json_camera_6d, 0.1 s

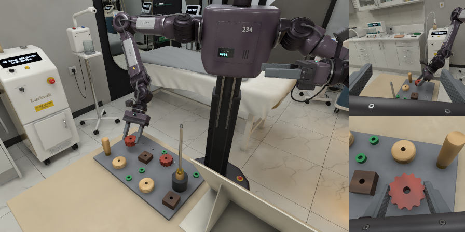R -193 103 905, -25 96 -13, -93 -20 31, 54. L 247 -123 540, -95 -11 29, 31 -33 89, 110. Base. Camera 1448, 1 -84 -54
{"right": {"position": [-0.193, 0.103, 0.905], "rotation": [-0.270, -0.199, -0.942, -0.930, -0.201, 0.309], "gripper": 0.054}, "left": {"position": [0.247, -0.123, 0.540], "rotation": [0.002, -0.939, -0.343, 0.305, -0.327, 0.895], "gripper": 0.110}, "base": [0.000, 0.000, 0.000]}

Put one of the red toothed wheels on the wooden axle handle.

{"right": {"position": [-0.164, 0.087, 0.871], "rotation": [-0.242, -0.193, -0.951, -0.944, -0.180, 0.277], "gripper": 0.044}, "left": {"position": [0.248, -0.122, 0.539], "rotation": [0.001, -0.940, -0.343, 0.305, -0.326, 0.895], "gripper": 0.110}, "base": [0.000, 0.000, 0.000]}
